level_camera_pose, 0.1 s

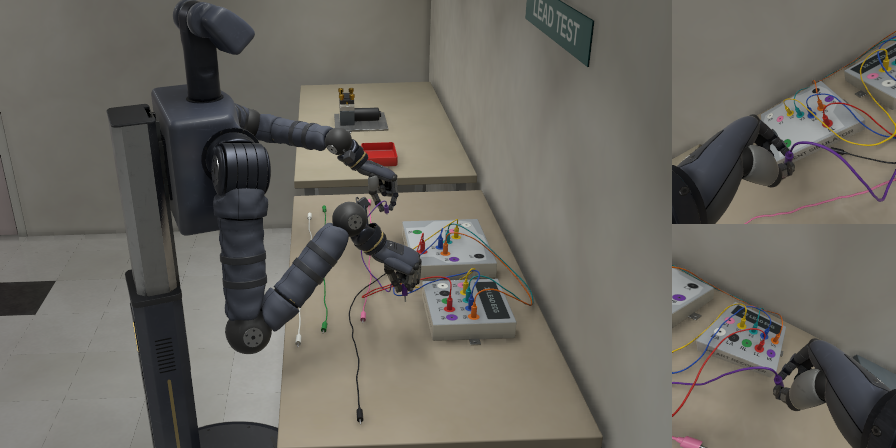R 131 871 1495, 8 99 15, 99 -6 -12, 2, tips 14 35 125, 16 58 126, 7 44 67, -10 42 59, -22 40 54. L 116 872 1932, 11 98 -16, -99 10 -7, 2, tips 14 -34 124, 16 -58 125, 7 -44 66, -10 -42 59, -22 -41 54. Base. Camera 1008, -1 43 90, 100 2 0
R533718624508599515599494488002t500500500i500500500m500500500r500500500l500500500 L529718733511598484401510493002t500500500i500500500m500500500r500500500l500500500 B500500500

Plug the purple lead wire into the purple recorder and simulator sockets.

R537713625509591540599497485000t501505499i501495499r500500499 L534714718512591460401506484000t501495499i501506498r500500499
